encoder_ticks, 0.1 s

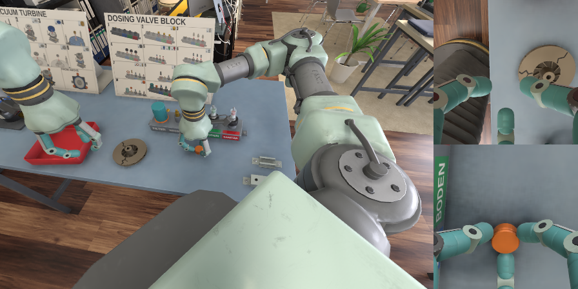R joints 90 54 -96 129 -126 103 108, 382 -238 18, 0 0 -100, -42 91 0, 27, tips 0 -22 144, 18 10 144, -18 11 144. L joints 110 13 -103 88 -101 99 22, 503 18 135, -1 0 -100, 95 -32 0, 32, tips 0 24 146, 20 -12 146, -21 -12 146. Torso joints 299. Base. Head -41 52. Camera 82 -51 487, 46 -41 -79, -66 -75 0
3070,2666,958,3519,611,3224,3276,27,0,-22,144,18,10,144,-18,11,144,3294,2202,877,3053,898,3179,2301,32,0,24,146,20,-12,146,-21,-12,146,299,0,0,2048,1576,2640

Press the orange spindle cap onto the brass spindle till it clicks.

3067,2666,957,3520,608,3222,3278,39,0,-28,146,23,14,147,-23,14,147,3294,2202,877,3053,898,3179,2301,32,0,24,146,21,-12,146,-20,-11,146,299,0,0,2048,1577,2640
